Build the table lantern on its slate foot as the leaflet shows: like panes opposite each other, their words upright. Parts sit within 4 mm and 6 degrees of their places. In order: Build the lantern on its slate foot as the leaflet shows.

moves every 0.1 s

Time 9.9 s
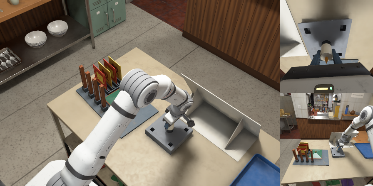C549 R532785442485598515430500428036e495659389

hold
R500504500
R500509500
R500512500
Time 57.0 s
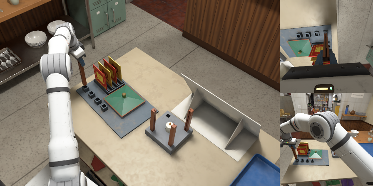C549 R421752513516598513434501575017e426666417

hold
R506498495500497500500
R514496490500494500500
R527493481500488500500
R536492475499484499500
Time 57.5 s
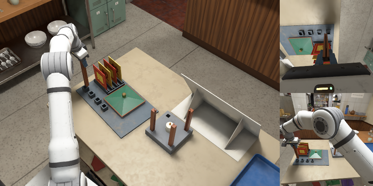C549 R427750509515598515428500570017e429660414

R543491471499481499500
R544491470500480499500
R545492470500480499500
R545492470500480498500
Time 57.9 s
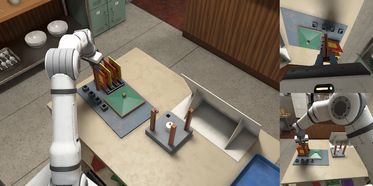C549 R444747498511598518412501547017e438648403

R545492472500480498500
R545493473500480499500
R545494473500480499500
R546495474500480499500
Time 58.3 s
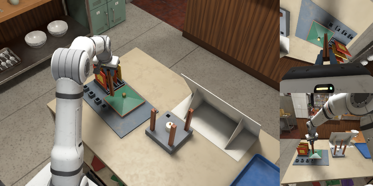C549 R462744486507597522402503521017e447640393

R546496476500480498500
R546498478500480498500
R547500481501480499500
R548502483501480499500
